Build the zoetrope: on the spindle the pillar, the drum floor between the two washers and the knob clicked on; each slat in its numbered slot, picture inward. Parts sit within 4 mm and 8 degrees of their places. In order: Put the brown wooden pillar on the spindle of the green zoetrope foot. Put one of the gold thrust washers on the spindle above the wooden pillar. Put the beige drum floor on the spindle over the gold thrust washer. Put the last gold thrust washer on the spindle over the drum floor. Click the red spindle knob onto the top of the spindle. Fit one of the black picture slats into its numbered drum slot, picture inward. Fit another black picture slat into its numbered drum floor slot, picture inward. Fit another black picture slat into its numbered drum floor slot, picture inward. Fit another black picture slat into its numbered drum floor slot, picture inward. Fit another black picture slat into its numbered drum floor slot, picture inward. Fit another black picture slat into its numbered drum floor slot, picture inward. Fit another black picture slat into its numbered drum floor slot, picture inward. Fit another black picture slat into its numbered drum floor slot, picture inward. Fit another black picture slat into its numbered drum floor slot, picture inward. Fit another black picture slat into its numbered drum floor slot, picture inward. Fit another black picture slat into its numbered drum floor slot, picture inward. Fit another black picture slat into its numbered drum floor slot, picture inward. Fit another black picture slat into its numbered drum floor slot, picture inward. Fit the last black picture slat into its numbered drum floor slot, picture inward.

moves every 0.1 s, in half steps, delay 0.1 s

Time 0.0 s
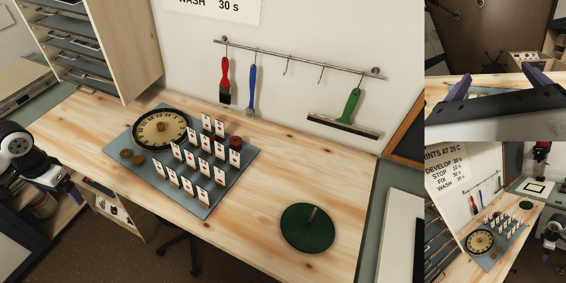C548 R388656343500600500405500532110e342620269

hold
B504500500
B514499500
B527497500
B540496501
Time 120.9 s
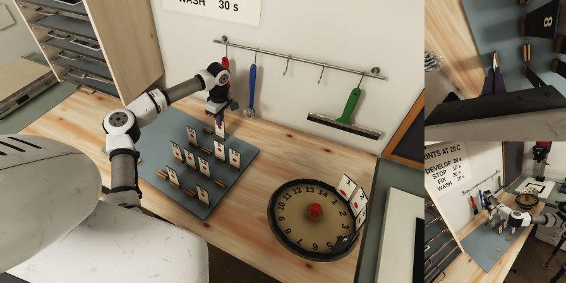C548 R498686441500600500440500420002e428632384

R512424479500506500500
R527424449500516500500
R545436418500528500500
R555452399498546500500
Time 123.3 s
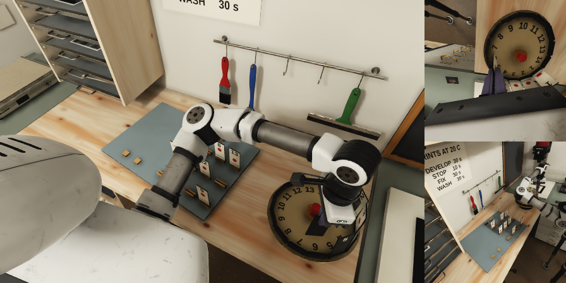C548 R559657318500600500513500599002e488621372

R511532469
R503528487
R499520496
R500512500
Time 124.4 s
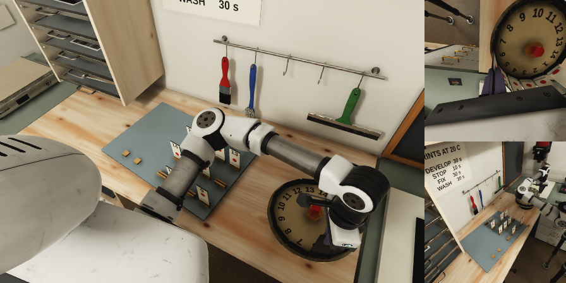C548 R561664312500600501516499599002e494623369

R500510500500502500500
R500512500
R500512500
R500512500
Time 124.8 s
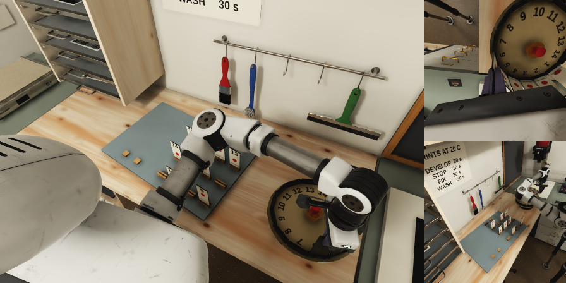C548 R561666312500600501517499599002e494624370

R500512500
R500512500
R500512500
R500510500
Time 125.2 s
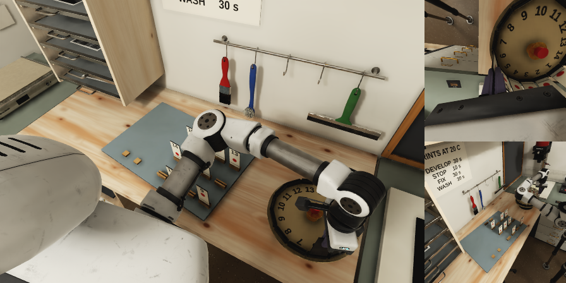C548 R561668312500600501517499599002e494625370

R500508500
R500506500
R500506500
R500504500498500500524
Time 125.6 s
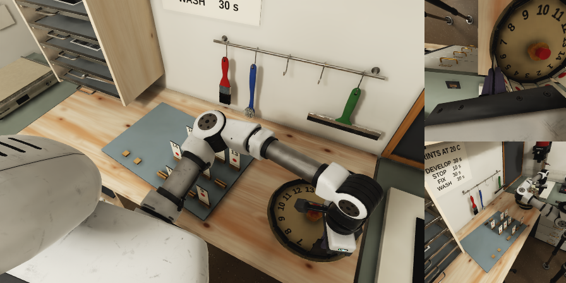C548 R561670312500600501517499599002e494626370

hold
R500500500500500500500
hold
hold
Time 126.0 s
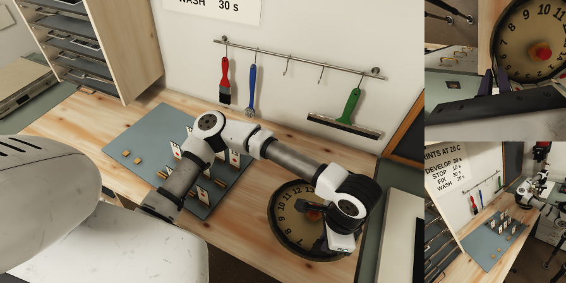C548 R561671312500600500517500599026e494626371

hold
hold
hold
R500484500
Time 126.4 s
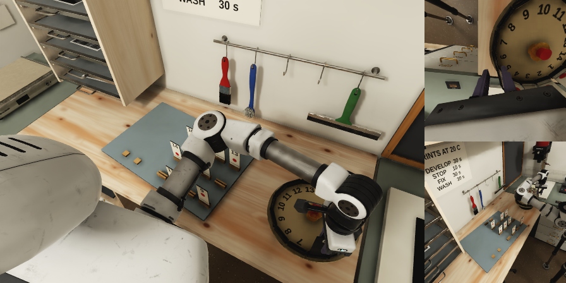C548 R561671312500600500517500599026e494626371

R500462500498498500500
R497430503498494500500
R490408508500484500500
R474404522500464500500
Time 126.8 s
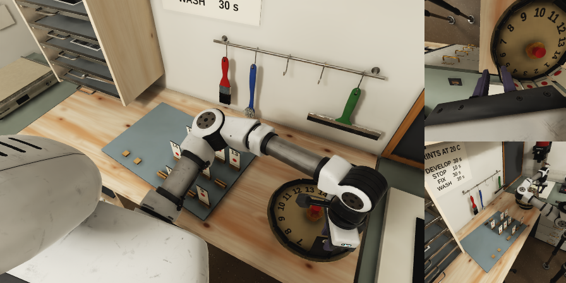C548 R560660312500600499513501599026e492620369

R457416536500444500500
R447444547500430500500
R446470549500424500500
R451488546500422500500e423466513
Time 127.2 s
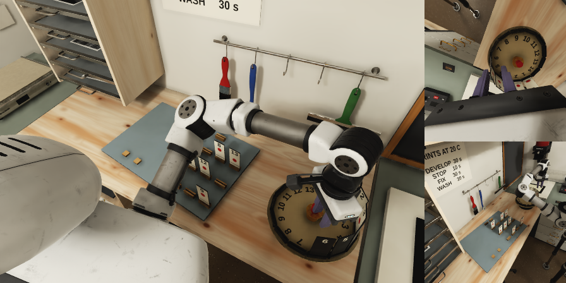C548 R551645321500600499470501595026e478610372

R454496541500422500500e436484515
R457502536500422502500e447502518
R461506535500420502500e445496512
R463508535500420500500e450506513
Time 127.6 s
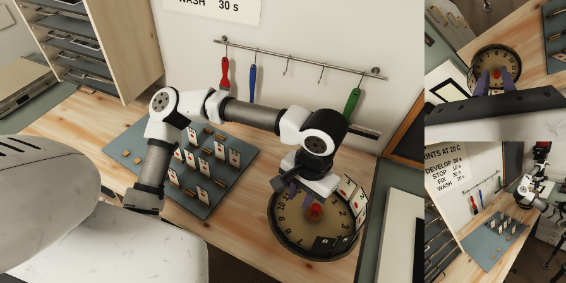C548 R542644328501600500427501568026e468608375

R460508534500422500500e450510513
R460510534500422500500e444498506
R462510533500422500500e449508510
R462510533500422500500e451510509
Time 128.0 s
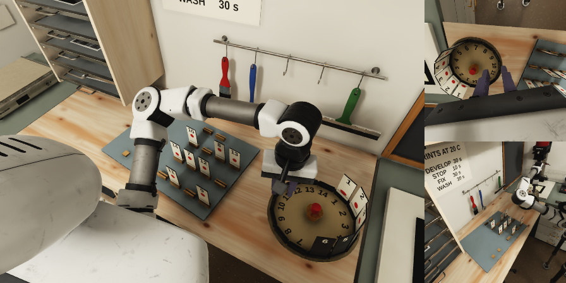C548 R534646336501600500401501515026e456609377

R460512534500422500500
R460512534500422500500e445502502
R460512532500422500500e449510503
R462514533498422500500e446500496
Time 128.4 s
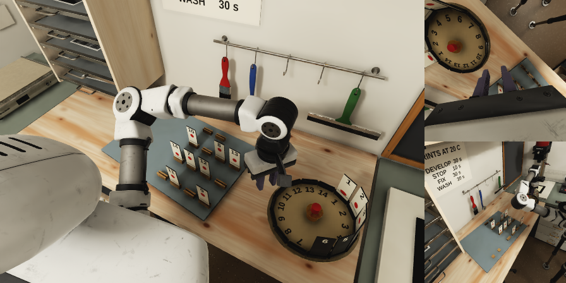C548 R525648343501600501409501458026e444610378

R462514533498420500500e451510499
R462512533500420500500e452510496
R462512533500422502500e445494486
R460512534500422502500e451504491
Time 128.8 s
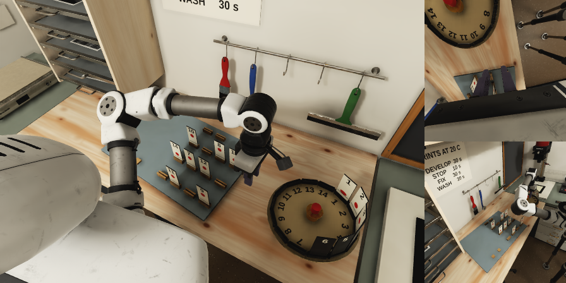C548 R517651351501600500449500414026e433612378

R460512534500422500500e454512494
R463512535500422500500e449498485
R463512535500422500500e454502486
R465512535502422500500e459512491
